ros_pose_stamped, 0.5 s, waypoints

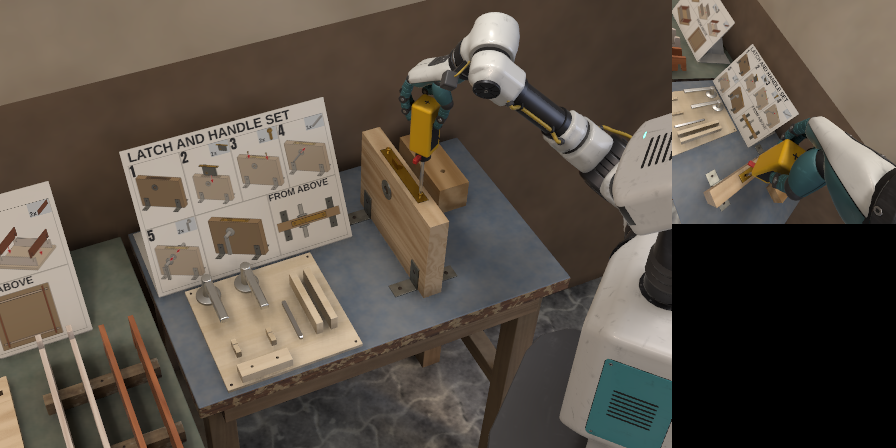R 467 -426 391, 0 0 -100, 98 -18 0, 36, tips 15 22 124, 24 72 125, 6 73 125, -11 43 56, -22 42 51. Base. Camera 5 871 1498, 31 -63 -71, -90 -44 0
pose: {position: {x: 0.4672, y: -0.4256, z: 0.3905}, orientation: {x: -0.767, y: -0.642, z: -0.001, w: 0.001}}
gripper: {position: 0.0355}
thumb: {thumb_x: 0.0152, thumb_y: 0.0220, thumb_z: 0.1240}
index: {index_x: 0.0240, index_y: 0.0723, index_z: 0.1252}
middle: {middle_x: 0.0058, middle_y: 0.0727, middle_z: 0.1249}
ring: {ring_x: -0.0105, ring_y: 0.0425, ring_z: 0.0558}
little: {little_x: -0.0220, little_y: 0.0415, little_z: 0.0511}
base: {forward: 0.0000, left: 0.0000, turn_left: 0.000}

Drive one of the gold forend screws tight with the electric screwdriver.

pose: {position: {x: 0.4675, y: -0.4251, z: 0.3857}, orientation: {x: -0.767, y: -0.641, z: -0.001, w: 0.000}}
gripper: {position: 0.0208}
thumb: {thumb_x: 0.0193, thumb_y: 0.0615, thumb_z: 0.1081}
index: {index_x: 0.0217, index_y: 0.0519, index_z: 0.1192}
middle: {middle_x: 0.0055, middle_y: 0.0532, middle_z: 0.1175}
ring: {ring_x: -0.0108, ring_y: 0.0428, ring_z: 0.0553}
little: {little_x: -0.0215, little_y: 0.0413, little_z: 0.0517}
base: {forward: 0.0000, left: -0.0001, turn_left: 0.000}
